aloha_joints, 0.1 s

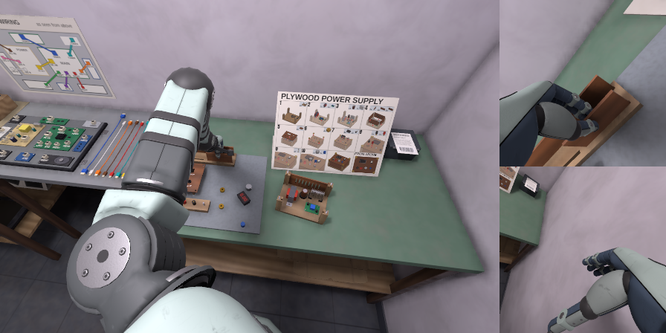R joints 166 -1 -85 100 -79 -37 -11, 332 -452 550, 0 0 -100, 100 0 0, 81, tips 13 -10 103, 18 89 104, 3 90 105, -11 90 102. L joints 104 35 -22 81 -12 16 2, 466 557 66, -1 0 -100, -80 -59 1, 2, tips 12 -31 105, 20 -46 106, 5 -47 106, -8 -34 55. Torso joints 838. Base. Head 43 52. Camera 108 52 765, 45 42 -79, 69 -73 0
[1.820, 0.618, -0.378, 1.410, -0.216, 0.282, 0.041, 0.03, 0.012, -0.031, 0.105, 0.020, -0.046, 0.106, 0.005, -0.047, 0.106, -0.008, -0.034, 0.055, 2.889, -0.023, -1.488, 1.748, -1.371, -0.648, -0.191, 1.00, 0.013, -0.010, 0.103, 0.018, 0.089, 0.104, 0.003, 0.090, 0.105, -0.011, 0.090, 0.102, 0.838, 0.000, 0.000, 0.000, 0.757, 0.906]

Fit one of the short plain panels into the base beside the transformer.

[1.819, 0.618, -0.377, 1.409, -0.216, 0.282, 0.041, 0.00, 0.013, -0.043, 0.101, 0.019, -0.044, 0.104, 0.005, -0.041, 0.104, -0.008, -0.034, 0.053, 2.889, -0.023, -1.488, 1.748, -1.371, -0.648, -0.191, 1.00, 0.013, -0.010, 0.103, 0.018, 0.089, 0.104, 0.003, 0.090, 0.105, -0.011, 0.090, 0.102, 0.838, 0.000, 0.000, 0.000, 0.756, 0.906]
